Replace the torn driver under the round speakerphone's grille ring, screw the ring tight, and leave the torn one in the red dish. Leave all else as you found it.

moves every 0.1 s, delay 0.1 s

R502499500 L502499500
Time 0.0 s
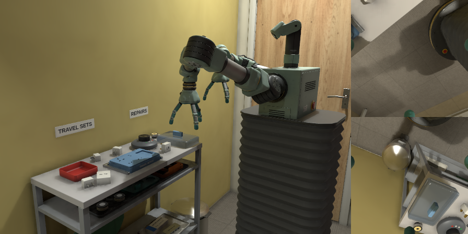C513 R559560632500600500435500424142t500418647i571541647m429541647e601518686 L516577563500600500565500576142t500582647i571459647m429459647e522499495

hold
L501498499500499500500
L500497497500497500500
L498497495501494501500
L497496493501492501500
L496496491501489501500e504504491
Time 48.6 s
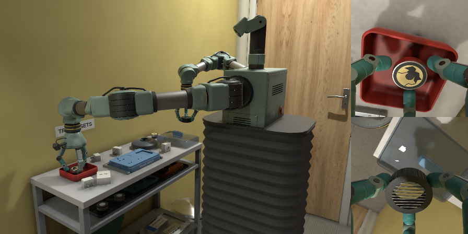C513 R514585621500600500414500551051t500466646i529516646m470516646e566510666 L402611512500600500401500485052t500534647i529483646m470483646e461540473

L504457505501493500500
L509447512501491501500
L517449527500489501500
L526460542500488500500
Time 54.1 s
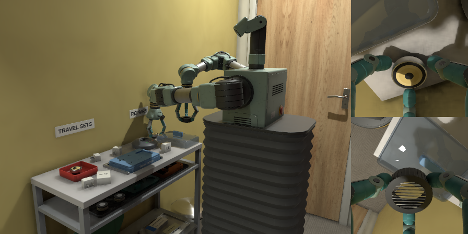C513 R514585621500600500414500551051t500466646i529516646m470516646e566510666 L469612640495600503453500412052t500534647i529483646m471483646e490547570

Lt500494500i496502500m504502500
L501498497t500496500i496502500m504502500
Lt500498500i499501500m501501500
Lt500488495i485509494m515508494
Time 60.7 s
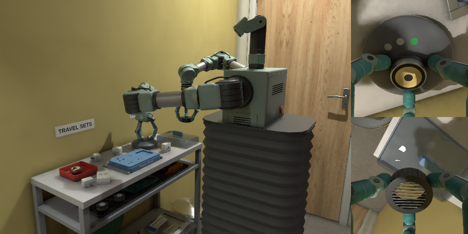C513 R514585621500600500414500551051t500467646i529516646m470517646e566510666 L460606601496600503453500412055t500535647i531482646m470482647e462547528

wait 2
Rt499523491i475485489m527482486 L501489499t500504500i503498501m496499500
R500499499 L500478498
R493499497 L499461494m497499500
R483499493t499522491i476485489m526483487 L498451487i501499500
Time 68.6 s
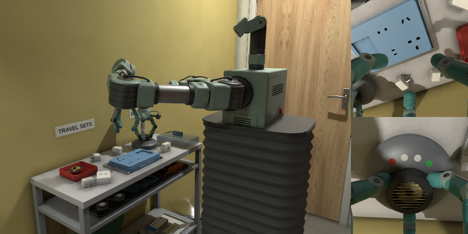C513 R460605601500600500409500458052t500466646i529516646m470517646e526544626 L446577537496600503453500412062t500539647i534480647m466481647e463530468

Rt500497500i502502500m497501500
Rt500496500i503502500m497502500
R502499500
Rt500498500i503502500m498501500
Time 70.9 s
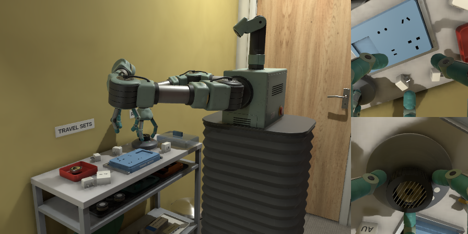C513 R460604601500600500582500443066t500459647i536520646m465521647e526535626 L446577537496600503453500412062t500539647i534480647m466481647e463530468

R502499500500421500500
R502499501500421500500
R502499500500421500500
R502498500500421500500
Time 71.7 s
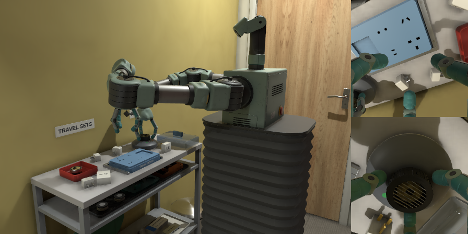C513 R460604601500600500556500583066t500459647i536520646m465521647e525531625 L446577537496600503453500412062t500539647i534480647m466481647e463530468

R502499500500421500500
R502498500500421500500
R502498500500421500500
R502498500500425500500
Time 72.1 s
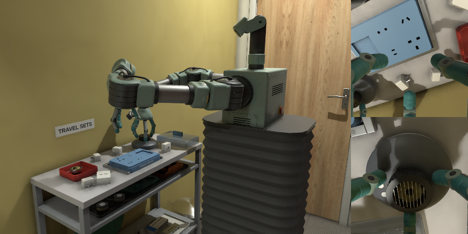C513 R460604601500600500467500594066t500459647i536520646m465521647e525531625 L446577538496600503453500412062t500539647i534480647m466481647e463529468

R502499500500444500500
hold
hold
Rt500504500i497498500m504497500
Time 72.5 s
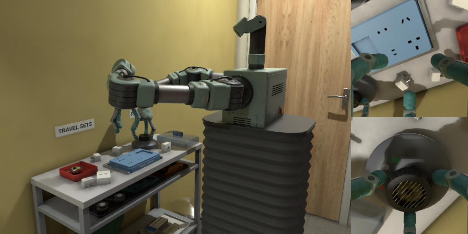C513 R460604601500600500416500554066t500459647i536520646m465521647e525530625 L446577537496600503453500412062t500539647i534480647m466481647e463529468

Rt500505500i496498500
Rt500505500i496498500m505497500
Rt500505500i496498500m505497500
Rt500505500i496498500
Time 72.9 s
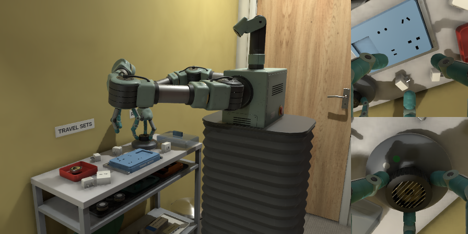C513 R460604601500600500414500551058t500463647i533519646m468518647e525530625 L446577537496600503453500412062t500539647i534480647m466481647e463529468

Rt500501500i499499500m501499500
Rt500512496i486492495m516491494
Rt500523491i473484487m529483485
Rt500527489i469482484m533481482
Rt500524490i471484486m530482484
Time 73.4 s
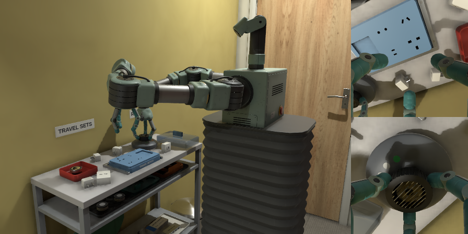C513 R460604601500600500414500551051t500467646i529517646m471517646e525530625 L446577538496600503453500412062t500539647i534480647m466481647e463529468

Rt500523491i473485487m529483485
Rt500522492i474485488m528484487
Rt500521492i474486488m527484487
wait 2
R502500500i475486489
R502501500500504500500
R502502500500523500500m527485487
R502502500500546500500
R502502500499565500500
R502503500499574500500
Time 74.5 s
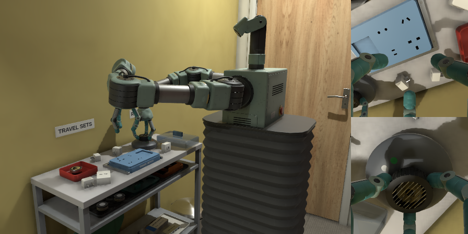C513 R460604601500600500424500565051t500467646i529517646m471517646e525530624 L446576537496600503453500412062t500539647i534480647m466481647e463529468

R502502500499578500500
R502502500500579500500
R502502500500580500500
R502502500500580500500e499510499
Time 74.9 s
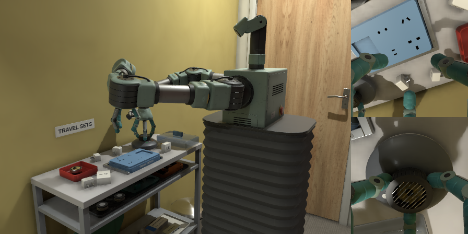C513 R460605601500600500482500598051t500467646i529517646m471517646e525531625 L446577538496600503453500412062t500539647i534480647m466481647e463529468

R502502500500579500500
R502502500500579500500i474486488m527483487
R502502500500579500500
R502502500500580500500
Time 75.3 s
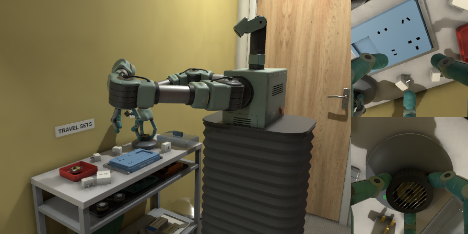C513 R460605601500600500569500572051t500467646i529517646m471517646e525533625 L446577537496600503453500412062t500539647i534480647m466481647e463530468

R502502500500580500500
R502502500500580500500
R502502500500580500500e499513500
R502502500500579500500
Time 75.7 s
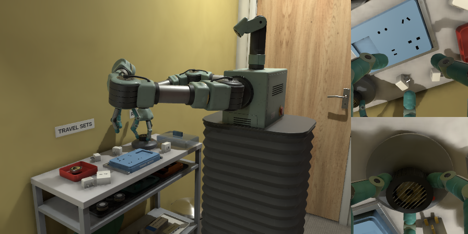C513 R460605601500600500600500497051t500467646i529517646m471517646e525534625 L446577538496600503453500412062t500539647i534480647m466481647e463530468

R502502500500579500500
R502502500500579500500
R502502500500580500500i473487488
R502502500500580500500
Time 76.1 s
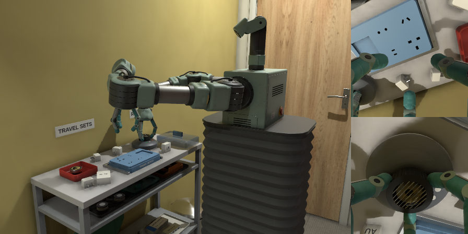C513 R460605601500600500565500424051t500467646i529517646m471517646e526537626 L446577537496600503453500412062t500539647i534480647m466481647e463530468

R502502500500580500500
R502501500500580500500
R502501500500579500500
R502501500500579500500e501515498
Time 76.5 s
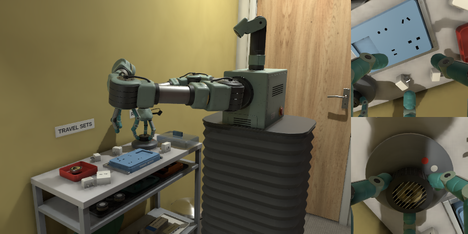C513 R460605601500600500486500401051t500467646i529517646m471517646e526539626 L446577537496600503453500412062t500539647i534480647m466481647e463530468

R502501500500579500500
R502501500500576500500t500516495i479490492m521487491
R502501500500557500500t500505499i493496498m508495498
R502501500500534500500t500499500i501500500m499500500
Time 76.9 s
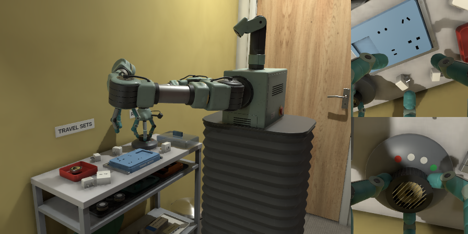C513 R460605601500600500418500443051t500467646i529517646m471517646e526543627 L446577538496600503453500412062t500539647i534480647m466481647e463530468

Rt500498500i502501500m498501500
Rt500497500i502502500m498502500
Rt500497500i503502500m497502500
Rt500496500i504503500m496502500
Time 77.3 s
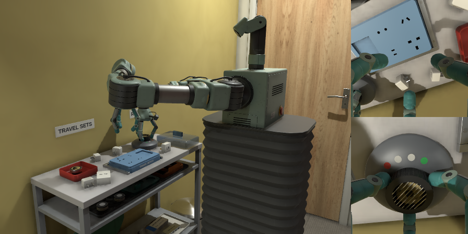C513 R460605601500600500405500469056t500464646i531518646m469518646e526544626 L446577537496600503453500412062t500539647i534480647m466481647e463530468

hold
hold
hold
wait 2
R502498500500478500500i500500501
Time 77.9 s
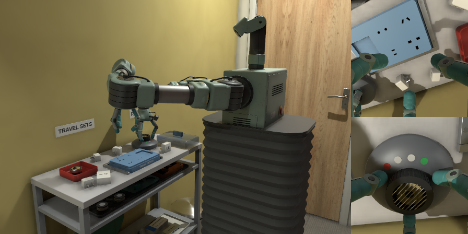C513 R460605601500600500405500470065t500460646i535521646m465520646e526544627 L446577537496600503453500412062t500539647i534480647m466481647e463530468

R502498500500457500500
R502497500500437500500
R502497500500430500500
R502497500500427500500
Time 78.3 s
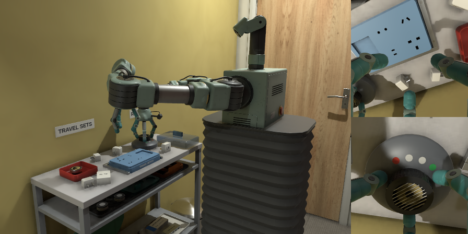C513 R460605601500600500426500433065t500460646i536521647m465520646e526543627 L446577537496600503453500412062t500539647i534480647m466481647e463530468

R502497500500427500500t500499501
R502497500500427500500
R502497500500427500500
R502497500500426500500
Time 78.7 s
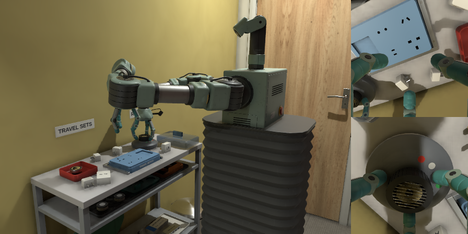C513 R460605601500600500485500401066t500459647i536521647m465520646e526539626 L446577537496600503453500412062t500539647i534480647m466481647e463530468

R502498501500426500500
R502498500500426500500
R502499500500427500500
R502498500500427500500
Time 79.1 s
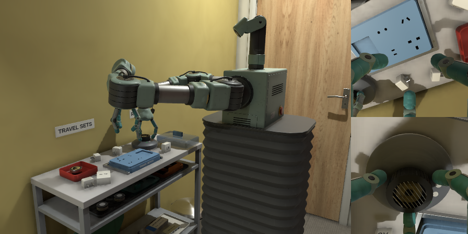C513 R460605601500600500559500419066t500459647i536521647m465520646e526536626 L446577537496600503453500412062t500539647i534480647m466481647e463530468

R502498500500427500500
R502498501500426500500
R502499500499426500500
R502498501499426500500
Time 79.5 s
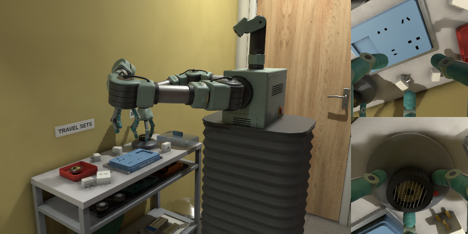C513 R460605601500600500600500494066t500459647i536521647m465520646e526534626 L446577537496600503453500412062t500539647i534480647m466481647e463530468

R502498500500427500500
R502498500500427500500
R502499500500426500500e499501496
R502499500500426500500
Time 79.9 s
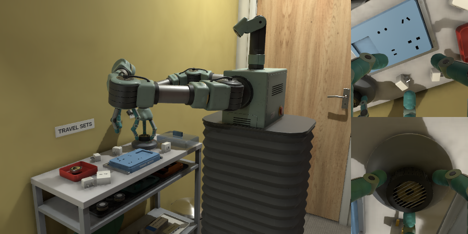C513 R460604601500600500575500566066t500459647i536521647m465520646e525532625 L446577538496600503453500412062t500539647i534480647m466481647e463530468

R502499501500426500500
R502499501500427500500
R502498500500427500500
R502498500500427500500
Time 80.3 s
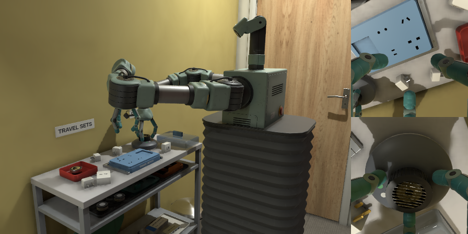C513 R460605601500600500507500600066t500459647i536521647m465520646e525532625 L446577538496600503453500412062t500539647i534480647m466481647e463530468

R502498500500430500500
R502499500500448500500
R502499500499469500500
hold
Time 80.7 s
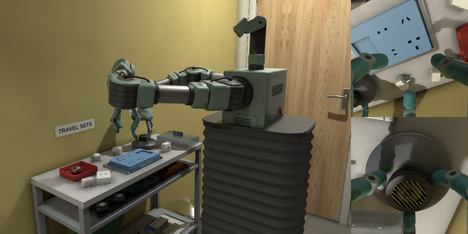C513 R460604601500600501442500581066t500459647i536521647m465520646e525530625 L446577537496600503453500412062t500539647i534480647m466481647e463530468

Rt500505500i496498500m503498501
Rt500506500i495497500m504498501
Rt500506500m504498500
Rt500506500i495497500m505497500
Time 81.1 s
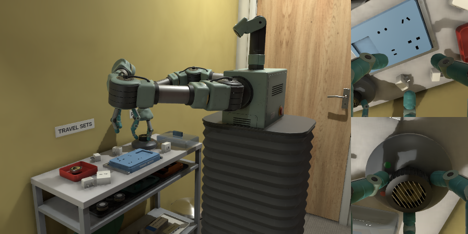C513 R460605601500600500436500577058t500463647i532519647m468519647e525530625 L446577538496600503453500412062t500539647i534480647m466481647e463530468

Rt500504499i496498499m504498499
Rt500513496i485491495m515491495
Rt500521492i475485489m525485489
Ri475485489m525485488
R502498500t500519493i478487490m523487490
Rt500517494i479489491m521488491
Rt500516494i480489492m520489492
Ri481489492m519489492
Rt500515495
hold
R502500500t500517495i480489492m520489492
R502501500500504500500
R502502500500523500500
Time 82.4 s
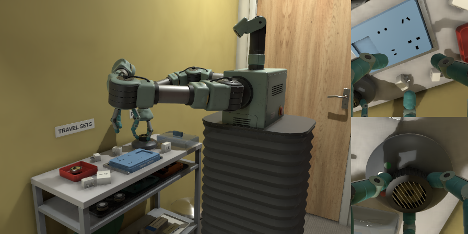C513 R460605601500600500436500577051t500466646i529517646m471517646e525530625 L446577538496600503453500412062t500539647i534480647m466481647e463530468

R502502500500545500500
R502503500500564500500
R502503500500574500500
R502503500500577500500t500516494i481490492m519489492
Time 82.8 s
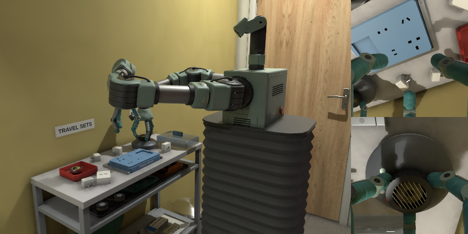C513 R460605601500600500458500591051t500467646i529517646m471517646e525531625 L446576537496600503453500412062t500539647i534480647m466481647e463530468

R502504500500578500500
R502504500500578500500e499512499
R503504500500579500500t500517494i479487491m522487491e499513500
R503503500500579500500t500519493i475485489m525485489
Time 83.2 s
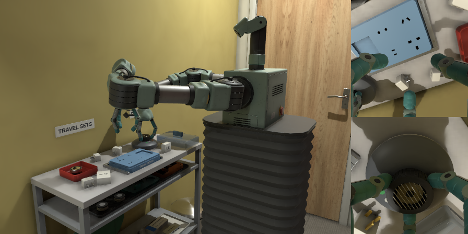C513 R460605601500600500536500593051t500467646i529517646m471517646e525532625 L446577537496600503453500412062t500539647i534480647m466481647e463530468

R503503500500579500500t500520493i474484488m527484488
R503503500500579500500i473485488
R503503500500578500500
R503503500499578500500m526484488
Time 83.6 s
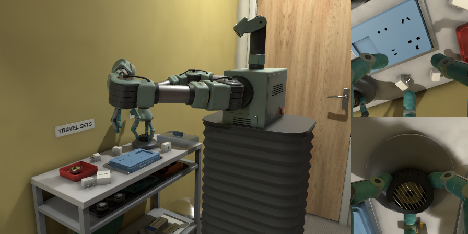C513 R460605601499600500596500526051t500467646i530517646m471517646e526534626 L446577538496600503453500412062t500539647i534480647m466481647e463530468

R503503500499578500500
R503503500499579500500
R503503500500579499500
R502503499500579499500
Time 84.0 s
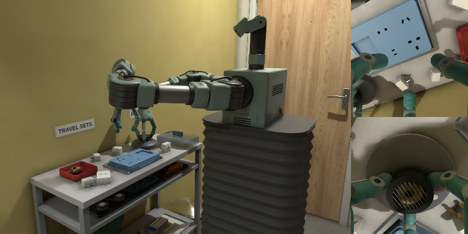C513 R460605601499600500585501447051t500467646i530517646m471517646e526536626 L446577537496600503453500412062t500539647i534480647m466481647e463530468

R502503499500578500500i474486489m525484489
R502503499500578500500e500515497
R502503499500578500500
R502503500499579500500
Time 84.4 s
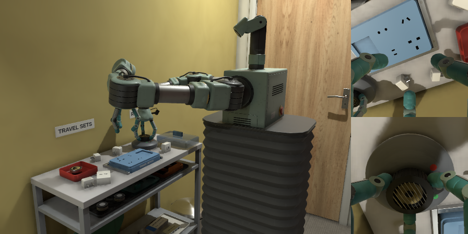C513 R460605601500600500519501402051t500467646i530517646m471517646e526538626 L446576538496600503453500412062t500539647i534480647m466481647e463530468

R502503500499578500500
R502503500500571500500
R502504500500562500500
R502504499500550500500
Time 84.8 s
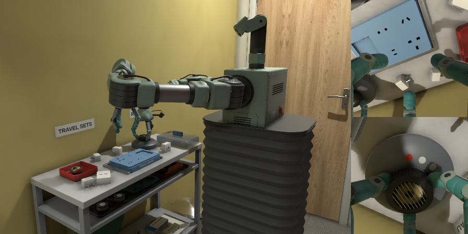C513 R460605601500600500441500419051t500467646i530517646m471517646e526541626 L446577537496600503453500412062t500539647i534480647m466481647e463529468

R502505499500540500500
R502505499500532500500t500520493i473488489m523484489
R502505499500527500500
R502505499500520500500
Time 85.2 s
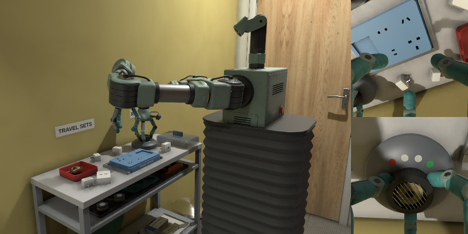C513 R460605601500600500411500455051t500467646i530516646m472518646e526543626 L446577538496600503453500412062t500539647i534480647m466481647e463529468

hold
Rt500521492i469491488m520480489
Rt500522492i468490487m520479489
hold
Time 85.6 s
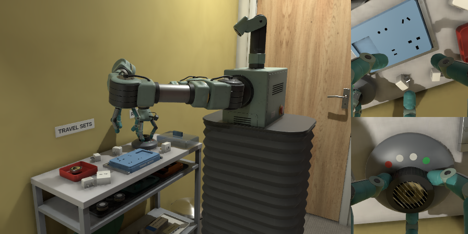C513 R460605601500600500405500469051t500467646i532514646m475519645e526544626 L446577538496600503453500412062t500539647i534480647m466481647e463529468

Ri467491487m520478489
hold
R503502499500498500500i467492487m519477489
R503500499500495500500t500517495i477490492m517486493
R503499499500495500500t500506498i491498498m505494498
Rt500499500i502498500m501502500
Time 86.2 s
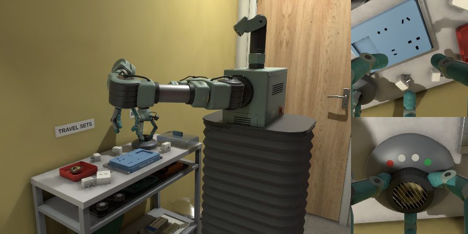C513 R460605601500600500406500467051t500467646i530516646m473518646e526544626 L446577537496600503453500412062t500539647i534480647m466481647e463529468

Rt500498500i503499500m500502500
Rt500497500i504500500m500503500
Rt500496500i504501500m498503500
Rt500494500i504504500m494503500
